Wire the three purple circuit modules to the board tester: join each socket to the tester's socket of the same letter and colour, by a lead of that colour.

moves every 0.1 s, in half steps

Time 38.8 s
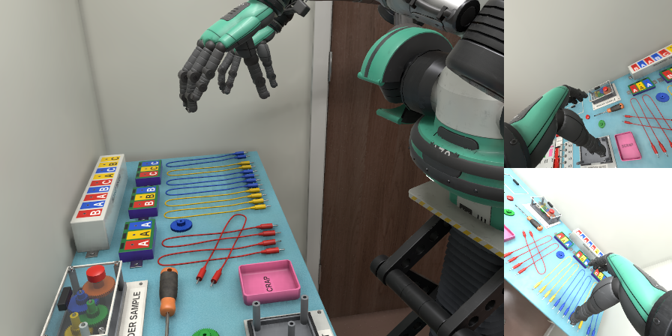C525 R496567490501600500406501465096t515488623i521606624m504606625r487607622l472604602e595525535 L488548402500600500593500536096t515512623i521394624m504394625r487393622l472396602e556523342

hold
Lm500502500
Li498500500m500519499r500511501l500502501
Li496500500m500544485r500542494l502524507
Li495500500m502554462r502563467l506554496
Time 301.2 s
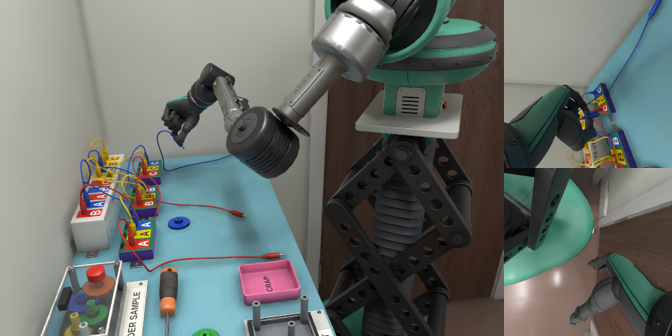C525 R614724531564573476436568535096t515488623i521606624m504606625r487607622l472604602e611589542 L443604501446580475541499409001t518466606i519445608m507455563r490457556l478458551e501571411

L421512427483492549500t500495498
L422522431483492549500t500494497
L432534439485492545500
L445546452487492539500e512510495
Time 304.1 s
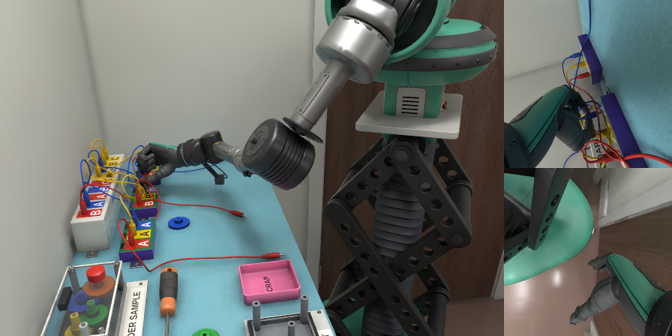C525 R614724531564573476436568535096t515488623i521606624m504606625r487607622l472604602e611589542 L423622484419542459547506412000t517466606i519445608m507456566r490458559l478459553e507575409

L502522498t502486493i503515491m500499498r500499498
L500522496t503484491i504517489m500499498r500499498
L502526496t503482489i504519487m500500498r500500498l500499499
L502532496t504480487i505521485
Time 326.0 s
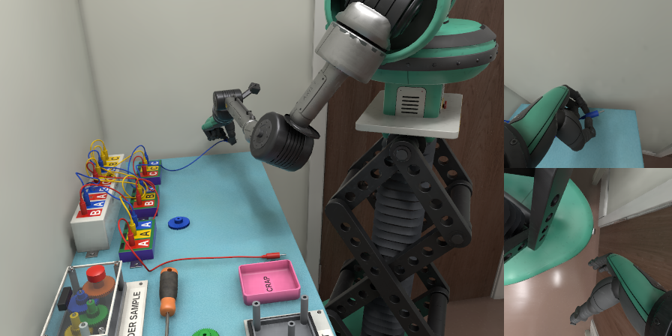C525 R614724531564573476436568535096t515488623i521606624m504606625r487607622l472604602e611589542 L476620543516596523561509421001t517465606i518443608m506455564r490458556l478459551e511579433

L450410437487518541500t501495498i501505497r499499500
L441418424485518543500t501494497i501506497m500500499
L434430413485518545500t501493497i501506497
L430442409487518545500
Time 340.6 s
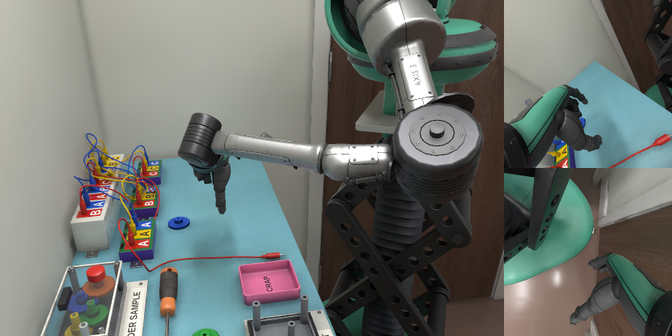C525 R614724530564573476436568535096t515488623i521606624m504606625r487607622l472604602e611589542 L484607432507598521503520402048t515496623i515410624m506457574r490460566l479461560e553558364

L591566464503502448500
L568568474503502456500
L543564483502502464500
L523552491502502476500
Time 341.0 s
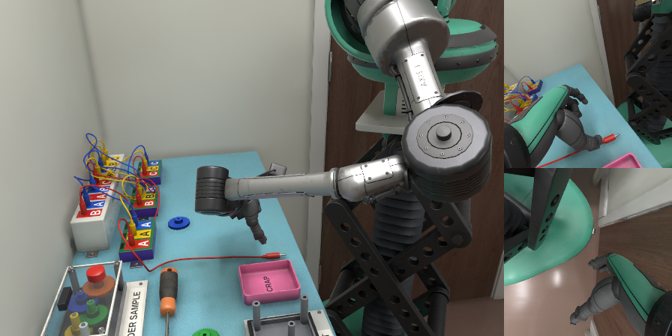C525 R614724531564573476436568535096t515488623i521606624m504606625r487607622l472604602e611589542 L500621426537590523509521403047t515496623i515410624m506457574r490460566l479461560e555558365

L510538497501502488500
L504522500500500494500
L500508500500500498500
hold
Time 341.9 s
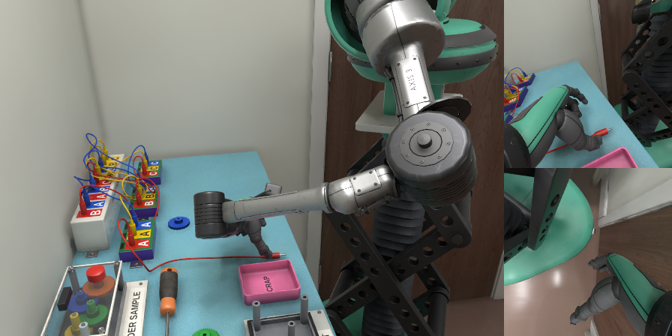C525 R614724531564573476436568535096t515488623i521606624m504606625r487607622l472604602e611589542 L501628426543587523509521403047t515496623i515410624m506457574r490460566l479461560e552561366

L500518502
L499510508
L497502516
L496498526
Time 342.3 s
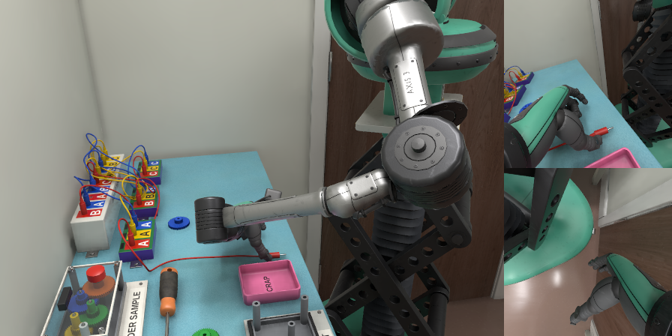C525 R614724530564573476436568535096t515488623i521606624m504606625r487607622l472604602e611589542 L501630427543587523510521403048t515496623i515410624m506457574r490460566l479461560e551562367

L498498530
L499498522
L499500508
hold
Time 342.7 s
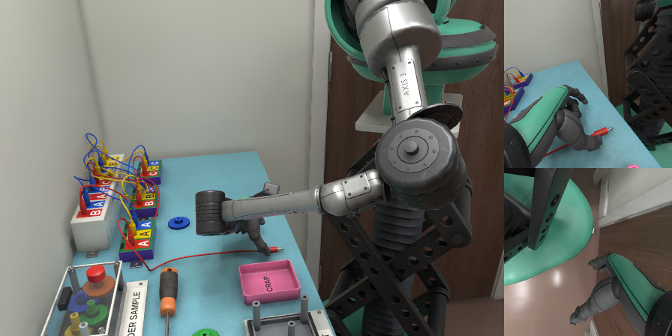C525 R614724531564573476436568535096t515488623i521606624m504606625r487607622l472604602e611589542 L501630432543587523509521403048t515496623i515410624m506457574r490460566l479461560e550563368

hold
hold
hold
hold
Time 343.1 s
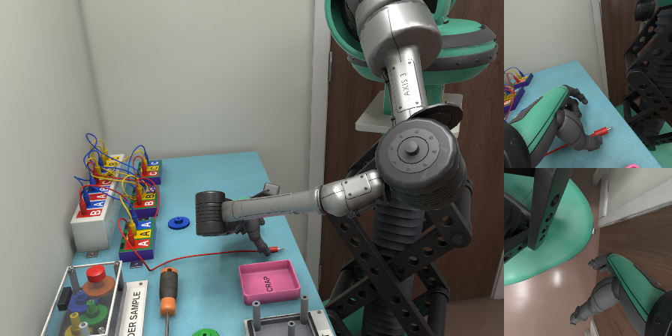C525 R614724531564573476436568535096t515488623i521606624m504606625r487607622l472604602e611589542 L501630432543587523509521403048t515496623i515410624m506457574r490460566l479461560e550563368

L502504494t500496496i500505492
L505510488t500495493
L505512488i500504492
L505510492t500495491i500504492
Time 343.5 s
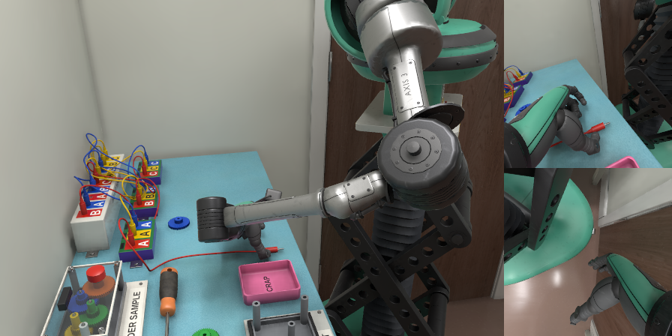C525 R614724531564573476436568535096t515488623i521606624m504606625r487607622l472604602e611589542 L502632430543587523510521403039t516491616i515417615m506457574r490460566l479461560e551563368

L504512494496500500500t500494492i500505493
L502512494490500499500t500495492i500505494
L503510492488500499500t501495495i501504497
L502508494488500499500i501504499
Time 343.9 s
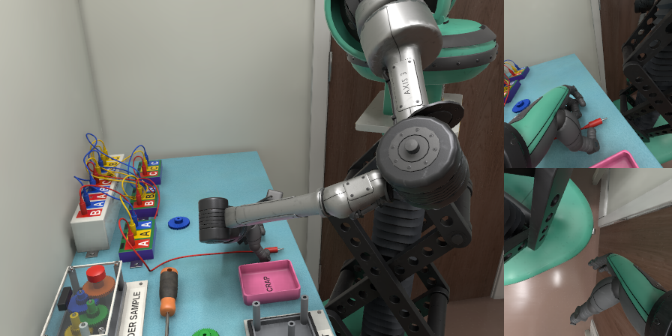C525 R614724531564573476436568535096t515488623i521606624m504606625r487607622l472604602e611589542 L502634429543588518510515402030t516484607i516423608m506457574r490460566l479461560e550562367

L502506494490500499500t501496499i501505500
L502506494490500499500t500495500i500505500
L503506492488500499500t500495500i500505500
L503506492488500499500i500505500
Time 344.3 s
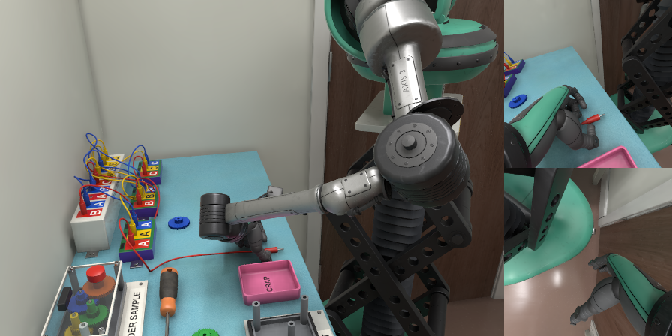C525 R614724531564573476436568535096t515488623i521606624m504606625r487607622l472604602e611589542 L503636427544589510510506401020t516478607i517430608m506457574r490460566l479461560e549561366

L500504494488500499500i500505500
L502504494490500499500t500499500i500505500
L500502496494500500500t501497500i501505500
Lt501496500i501505500
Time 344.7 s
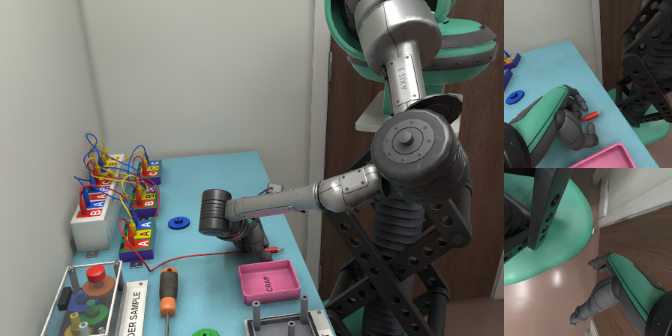C525 R614724531564573476436568535096t515488623i521606624m504606625r487607622l472604602e611589542 L503637425544589505510500400015t517476607i518435608m506457574r490460566l479461560e548559365

Lt501495500i501505500
Lt500496500i500505500
Lt500496500i500505500
Lt500496500i500505500
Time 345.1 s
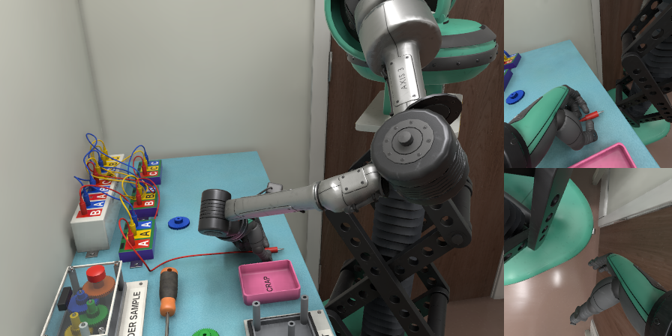C525 R614724531564573476436568535096t515488623i521606624m504606625r487607622l472604602e611589542 L503637425544589505510500400005t517470607i518442608m506457574r490460566l479461560e548559365

Lt500496500i501505500
Lt500496500i501505500
Lt500500499i500501499
Lt500497497i500503497m500500499r500499499l500499498
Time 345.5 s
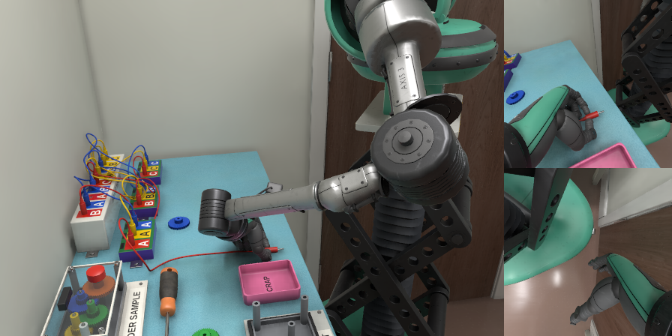C525 R614724531564573476436568535096t515488623i521606624m504606625r487607622l472604602e611589542 L503637425544589505510500400002t517468607i519445608m506457574r490460566l479461560e548559365

Lt501494496i501505496m500500497r500500497l501500497
Li501506496r500500497l501499497
Lt501494498i502508497m500500497r500500497l501499497
L500498500t500495498m500500497r500500497
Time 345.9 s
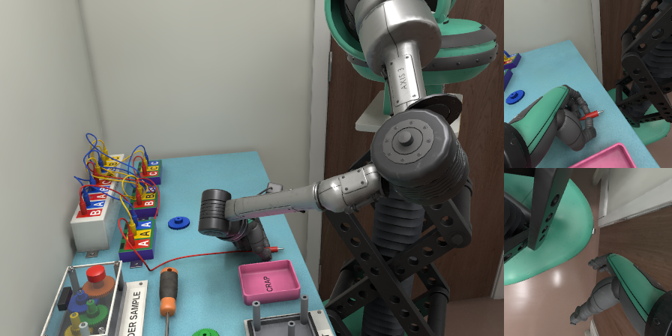C525 R614724531564573476436568535096t515488623i521606624m504606625r487607622l472604602e611589542 L503637425544589505510500400000t518466606i520445608m507457570r490460562l479460556e548559365

L500486500i501508496m500500497r500500497l500500498
L498472502m500500497r500500497l500500498e504494496
L492452505e503488492
L488436507m500500497r500499497l500499498e495482490
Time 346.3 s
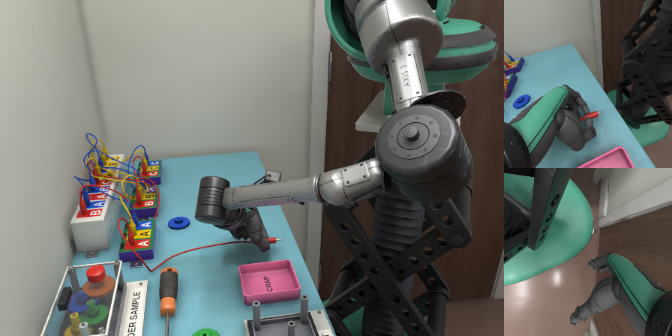C525 R614724530564573476436568535096t515488623i521606624m504606625r487607622l472604602e611589542 L502629426544590505510500400000t518466607i519445609m507457567r490460559l479460553e549558364

L475432512e483484491
L469440516
L477464513m500499498r500499499l500499499
hold
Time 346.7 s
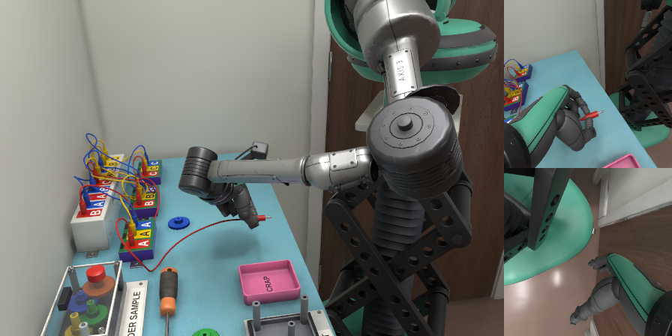C525 R614724531564573476436568535096t515488623i521606624m504606625r487607622l472604602e611589542 L497619429544590505510500400001t518466607i519445609m507456564r490459557l478458552e545555363

L500498502
Lm500499499r499499499l500500499
L498498500
L486486505500502504500
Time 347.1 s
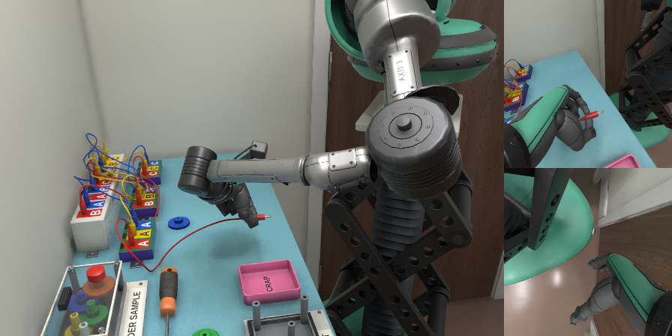C525 R614724531564573476436568535096t515488623i521606624m504606625r487607622l472604602e611589542 L497619429544590505510500400001t518466607i519445609m507455563r490458556l478458551e545555363

L471470510499502512500
L455456517500504526500
L444450522502506536500
L434446530503506544500
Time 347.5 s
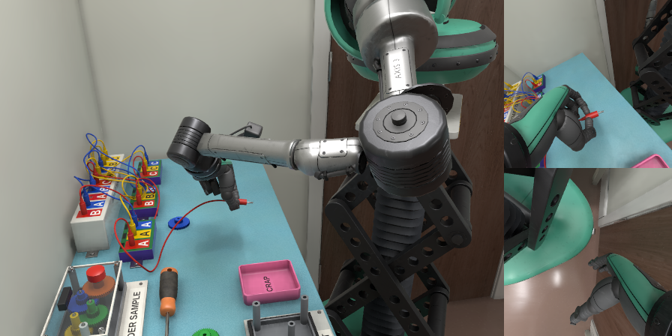C525 R614724531564573476436568535096t515488623i521606624m504606625r487607622l472604602e611589542 L486610433525597504506503400001t518466607i519445609m507455563r490458556l478458551e542554363

L426446533503506550500
L420450535503508552500
L417454537503508552500
L415460537503508552500
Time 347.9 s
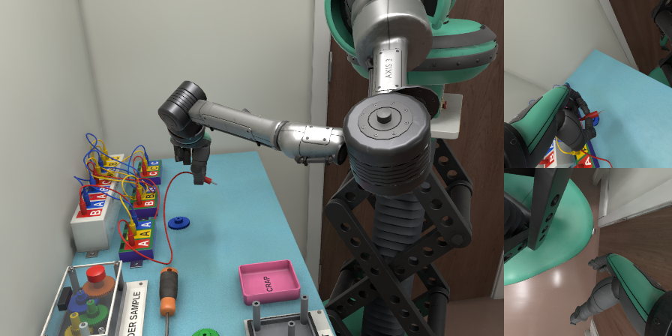C525 R614724531564573476436568535096t515488623i521606624m504606625r487607622l472604602e611589542 L470601439493600505500505400001t518466606i519445609m507455563r490458556l478458551e537554363

L413464536505508552500
L412468534505508552500
L410472534503508552500
L410478532503508552500
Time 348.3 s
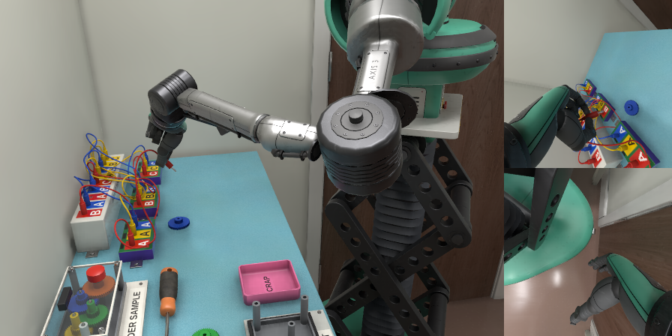C525 R614724530564573476436568535096t515488623i521606624m504606625r487607622l472604602e611589542 L447593448453588509491505401001t518466606i519445609m507455563r490458556l478458551e530555366

L408482532502508554500
L406488530504508554500
L404492528505508552500
L410498522503506548500
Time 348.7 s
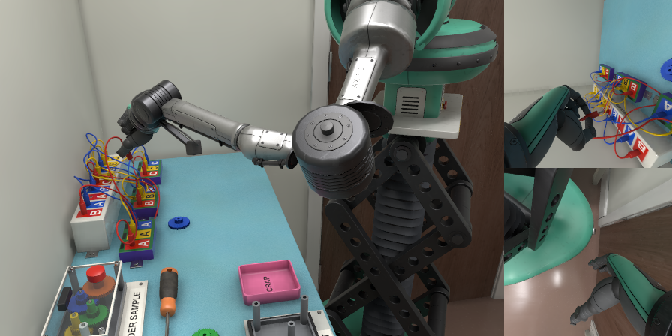C525 R614724530564573476436568535096t515488623i521606624m504606625r487607622l472604602e611589542 L426589454425565514484502401001t518466606i519445609m507455563r490458556l478458551e523559372

L419502519501506544500
L435506512502506534500i502508494r500499500
L453508507502504524500
L476506502501502514500
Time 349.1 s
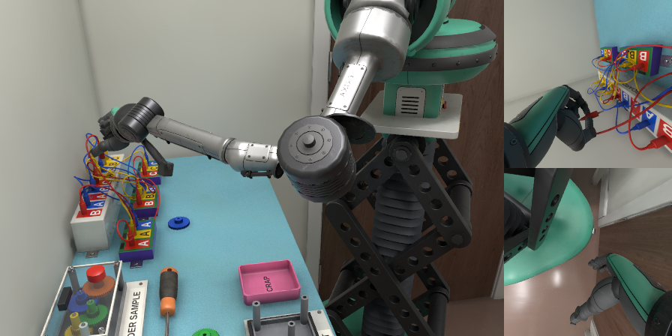C525 R614724531564573476436568535096t515488623i521606624m504606625r487607622l472604602e611589542 L413589456413546517480499402001t518466606i519445608m507455563r490457556l478458551e519565379

hold
hold
hold
hold
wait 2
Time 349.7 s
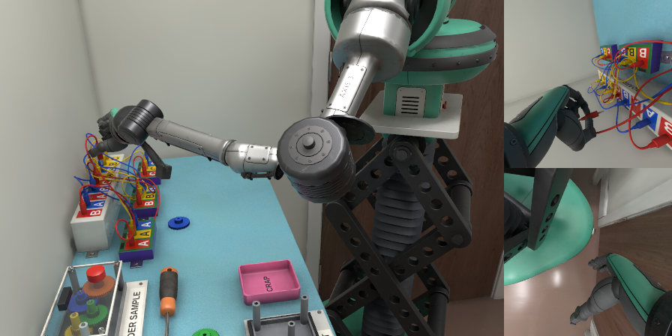C525 R614724531564573476436568535096t515488623i521606624m504606625r487607622l472604602e611589542 L413589456413545517480499402001t518466606i519445608m507455563r490457556l478458551e519566380

L500500502e493486491
Le480454473
L500498502e468430462
Le466422466
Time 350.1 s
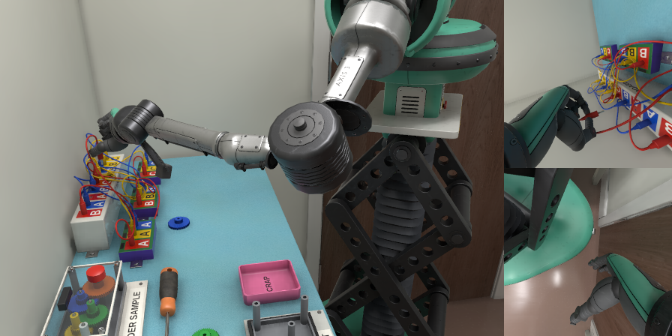C525 R614724530564573476436568535096t515488623i521606624m504606625r487607622l472604602e611589542 L413589456412545517480499402001t518466606i519445608m507455563r490457556l478458551e515557375

Le468428474
L502500500e471436484
L502502502e477448490
Le480456495
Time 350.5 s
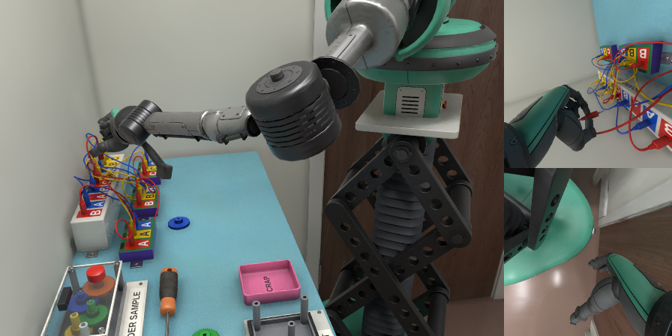C525 R614724531564573476436568535096t515488623i521606624m504606625r487607622l472604602e611589542 L413590456412545517480499402001t518466606i519445608m507455563r490457556l478458551e509544371

Le484466497
Le486472499
Le490476499
Le490480501
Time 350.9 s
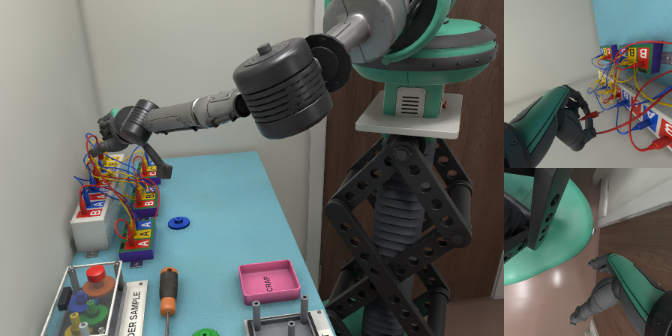C525 R614724531564573476436568536096t515488623i521606624m504606625r487607622l472604602e611589542 L413590456412545517481499402001t518466606i519445608m507455563r490457556l478458551e506537371

hold
Le496490500
hold
hold
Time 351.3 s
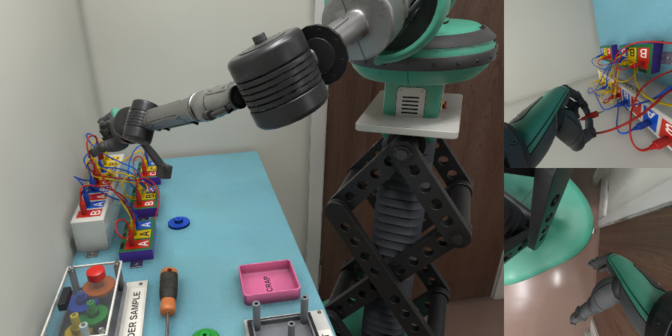C525 R614724531564573476436568535096t515488623i521606624m504606625r487607622l472604602e611589542 L413590456412545517481499402001t518466606i519445608m507455563r490457556l478458551e505535371

hold
L486500493500498500500
L477502490500492500500
L480502497500488500500
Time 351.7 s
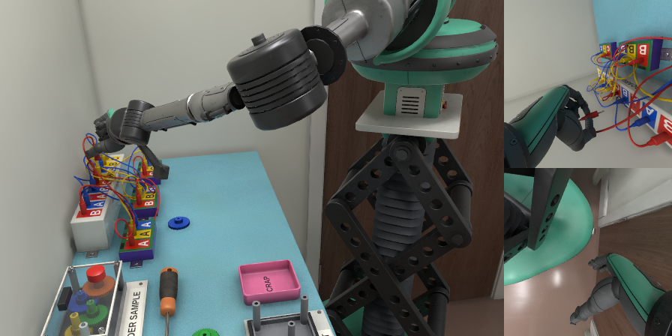C525 R614724531564573476436568535096t515488623i521606624m504606625r487607622l472604602e611589542 L410590455412545515483499402001t518466606i519445608m507455563r490457556l478458551e504535371

L490500499500484500500
L496502498500482502500
L496504498500476502500
L496510502500466502500t500493497i501509496
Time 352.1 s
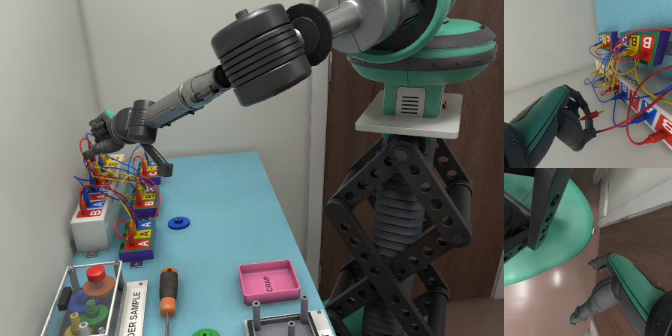C525 R614724531564573476436568535096t515488623i521606624m504606625r487607622l472604602e611589542 L409590454410544503496499400001t518466606i519445608m507455563r490457556l478458551e500528374

L492510499500456502500
L494514502500450502500
L494514504500448502500
L496516506500448502500
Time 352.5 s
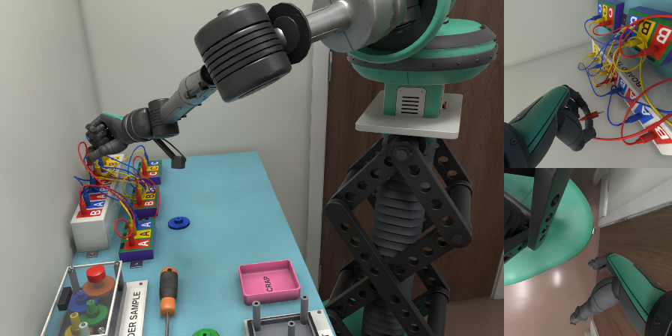C525 R614724531564573476436568535096t515488623i521606624m504606625r487607622l472604602e611589542 L407593453414543473530500405001t517466607i519446609m507455563r490457556l478458551e494530380

L494514506500450502500
L494514506500450504500
L492514505500448504500
L494514506500448504500e469528578
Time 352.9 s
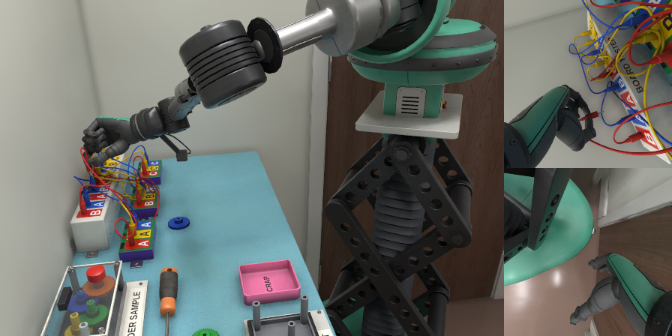C525 R614724530564573476436568535096t515488623i521606624m504606625r487607622l472604602e611589542 L406596453429541443563500422001t517466607i519446609m507455563r490457556l478458551e487535393

L494512506502450504500e473524578
L494512506502456504500
L496522506502468502500
L496534502500482500500
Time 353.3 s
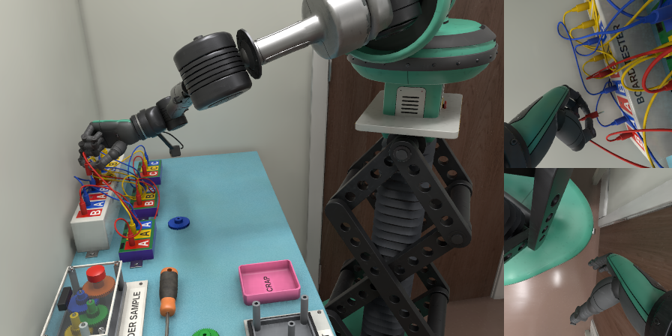C525 R614724531564573476436568535096t515488623i521606624m504606625r487607622l472604602e611589542 L406598453447540425582502443001t517466607i519446609m507455563r490457556l478458551e483540407

L496540500
L498530498
L500518500t501492496i502509495
L500508500
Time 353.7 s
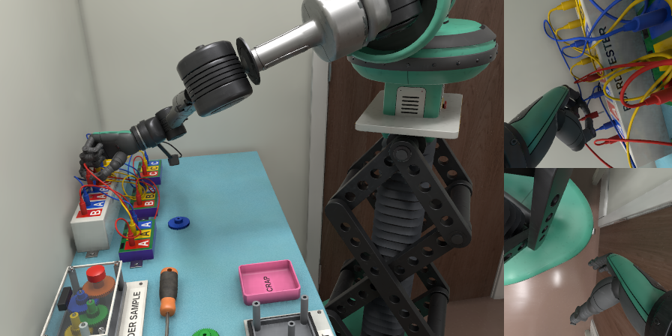C525 R614724531564573476436568535096t515488623i521606624m504606625r487607622l472604602e611589542 L405605453451540423585502448001t517466607i519446609m507455563r490457556l478458551e483544411

L500504500500500500500
hold
hold
L502500500
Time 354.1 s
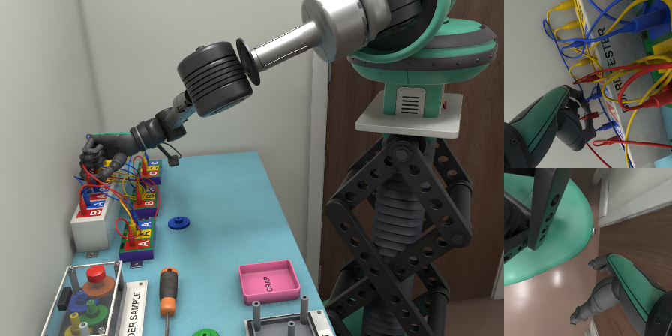C525 R614724531564573476436568535096t515488623i521606624m504606625r487607622l472604602e611589542 L405606453451540423585503448001t517466607i521445609m507455563r490457556l478458551e483544411

hold
hold
hold
L492506499
L486512501
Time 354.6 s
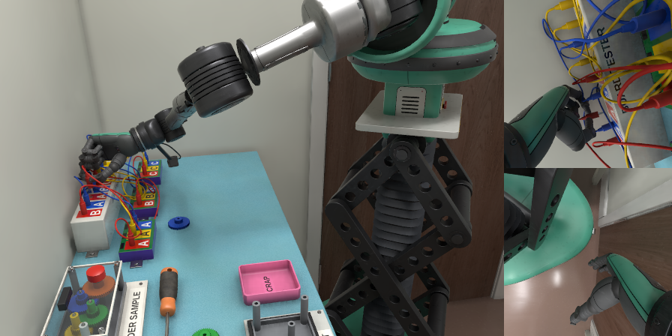C525 R614724531564573476436568535096t515488623i521606624m504606625r487607622l472604602e611589542 L404606453451540422585502448001t518466607i521445609m507455563r490457556l478458551e483544412

L490512501
L496510500
L500508500
L500510500
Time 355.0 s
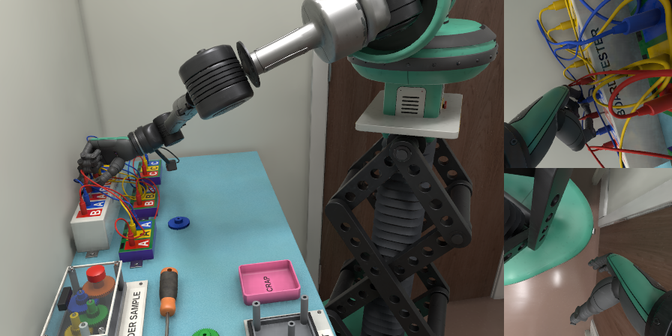C525 R614724531564573476436568535096t515488623i521606624m504606625r487607622l472604602e611589542 L403609453451540423585502448001t517466607i521445609m507455563r490457556l478458551e484546413

hold
hold
hold
L500500500
hold
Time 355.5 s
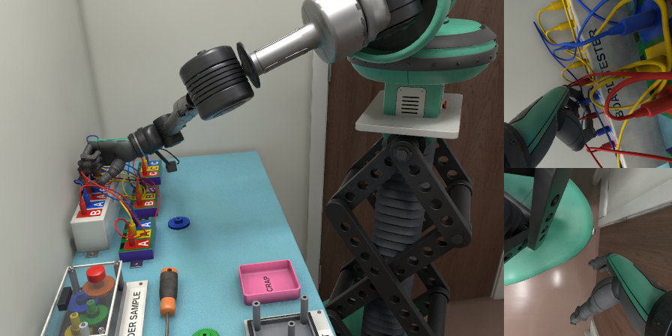C525 R614724531564573476436568535096t515488623i521606624m504606625r487607622l472604602e611589542 L403609453451540423585502448001t517466607i521445609m507455563r490457556l478458551e484546414

hold
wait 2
L502502500t502486492i501515490m500501501r500500501l501500501
L504504498t503478486i503521483m500501502
L504508498t504475483i504524480m500500501
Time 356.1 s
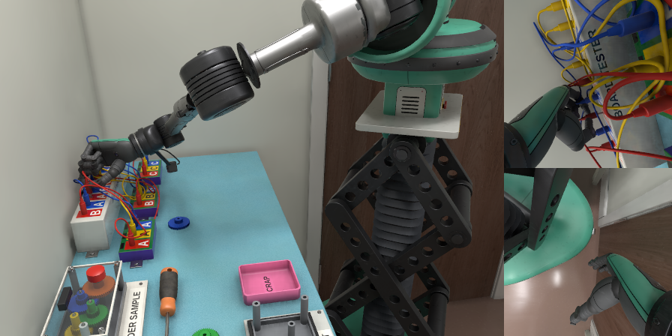C525 R614724531564573476436568535096t515488623i521606624m504606625r487607622l472604602e611589542 L404610453451540423585502447000t517466607i519446609m507456564r490457557l478458551e484546414

L502514498t503479487i504521484m500499499r500500499
L502518500t503483490i504517488m500499498l500500499
L504520500t503482489i504519486
L504522498t504479487i505520484
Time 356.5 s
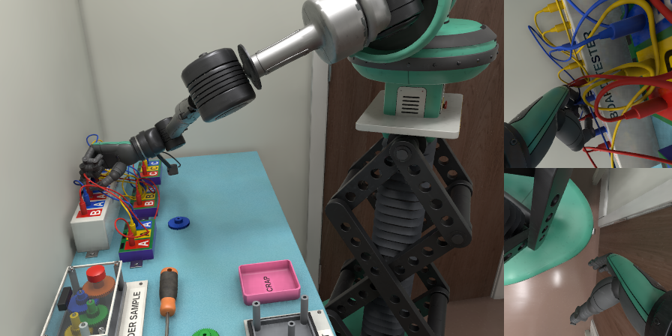C525 R614724531564573476436568535096t515488623i521606624m504606625r487607622l472604602e611589542 L404611453451540423585503448001t517466607i519446609m507454563r490457556l478458551e484547414

L504526498t504477485i505522482
L504528498t504475483i506524480m500501500
L504530498
hold
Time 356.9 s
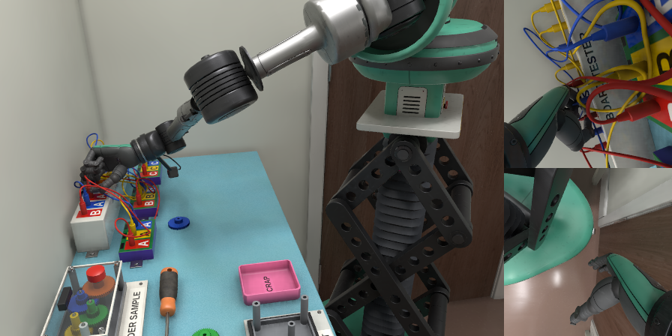C525 R614724531564573476436568535096t515488623i521606624m504606625r487607622l472604602e611589542 L404613453451540422585504448000t515465606i519445609m507455563r490457556l478458551e484548415

hold
hold
L502518500
L502510500
L500502500e496492500
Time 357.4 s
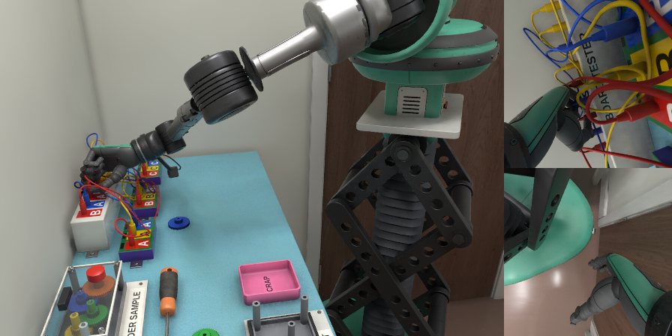C525 R614724530564573476436568535096t515488623i521606624m504606625r487607622l472604602e611589542 L404613453451541423585503448000t515465606i519445609m507455563r490457556l478458551e484548415

L500496500
L500496500
hold
hold
Lt504477485i505522482m499500500r500500501l500500501
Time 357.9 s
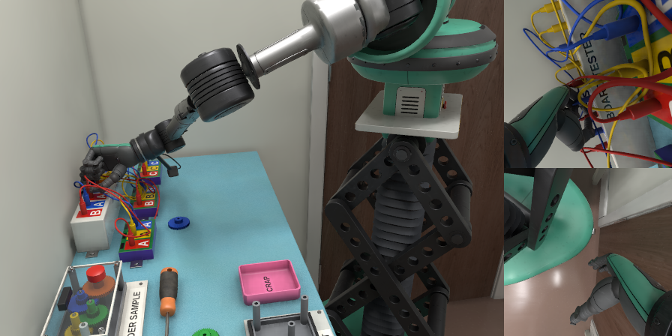C525 R614724531564573476436568535096t515488623i521606624m504606625r487607622l472604602e611589542 L404613453451540423585502448000t516465607i519446609m507455563r490457556l478458551e484547415

Lt503487493i503511490m499501504r500502503
L502498502t502499498i500496497m500502508r500501505l501502505
Lt501505501i499491499m500501506r500501505l501502507
Lt501506501i499491499l501502506
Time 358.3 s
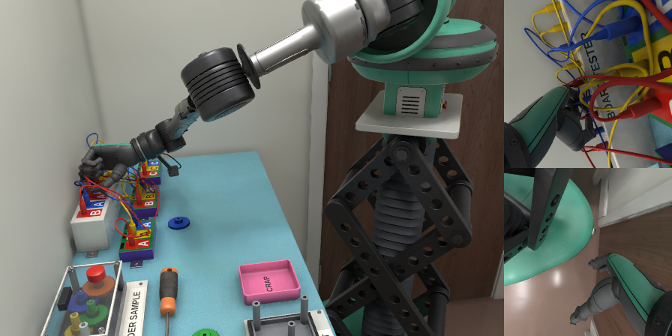C525 R614724530564573476436568535096t515488623i521606624m504606625r487607622l472604602e611589542 L404612453451540423585503448005t518468607i518439607m506456570r490459562l479460557e484547415

Lm500500504r500500502l500501504
Lt500501499m500500504r500500502l500500502
Lt500499499m500500505r500500502
Li500499501m499500504r500500502
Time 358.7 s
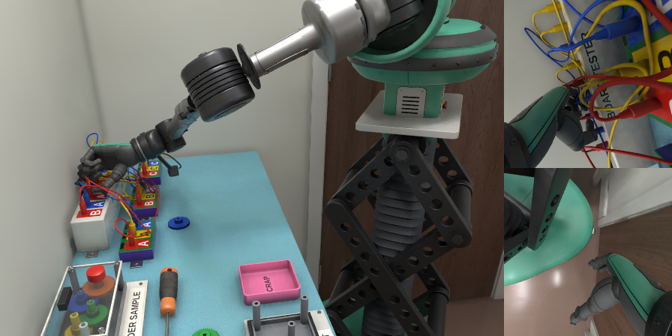C525 R614724530564573476436568535096t515488623i521606624m504606625r487607622l472604602e611589542 L404612453451540423585503447009t518470606i518436607m507457575r490459564l478461559e484547414

Li500500501
L500496500r500501501
L500490500r500501501
L502472500
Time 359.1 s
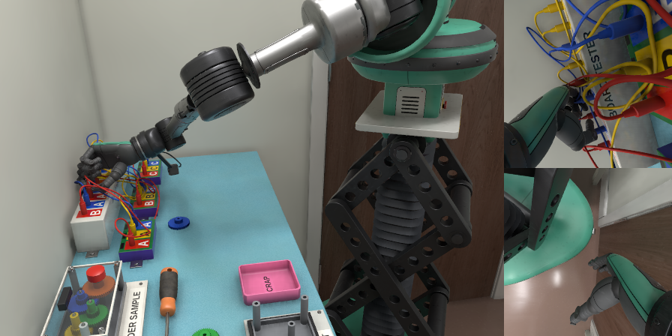C525 R614724531564573476436568535096t515488623i521606624m504606625r487607622l472604602e611589542 L404611453451540423585502447009t518470606i518435608m506457577r490460566l478461560e484546414

L504452498i500501500
L511428491500502502500m500500499
L520408477500504500500m500500498
L535402458500510498500e512442411
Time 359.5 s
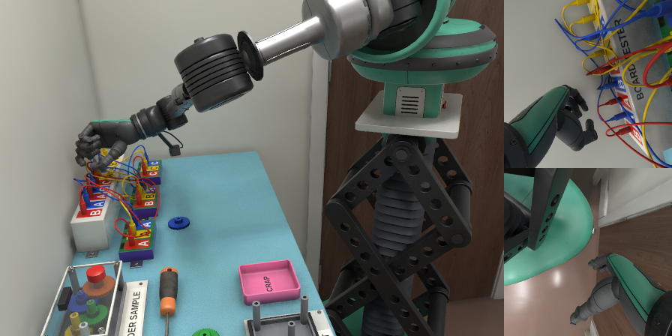C525 R614724531564573476436568535096t515488623i521606624m504606625r487607622l472604602e611589542 L407595450449540424584503445008t518470606i518436608m506457576r490460566l478461560e484540405

L552408435500518498500m500500498
L568426414500524496500
L577446401500526496500
L581466393500526496500
